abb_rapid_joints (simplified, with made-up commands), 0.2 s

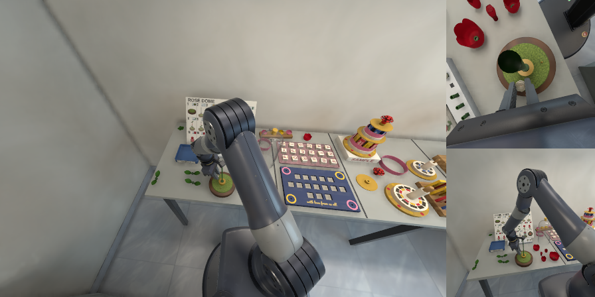R joints -39 55 84 -14 55 148, 424 235 60, -5 -29 -96, -98 18 0, 20. Torso joints 538. Base. Head 6 50. Camera 18 162 779, 63 6 -77, 10 -100 0
MoveAbsJ [-38.5,54.9,84.0,-13.8,54.8,148.0], v10, fine, tool0;
g_MoveTo 19.7;
Set_torso [537.9];
Set_base [0.0,0.0,0.0];
Set_head [5.7,50.3];

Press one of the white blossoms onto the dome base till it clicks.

MoveAbsJ [-38.5,54.9,83.9,-13.8,54.9,148.0], v10, fine, tool0;
g_MoveTo 18.9;
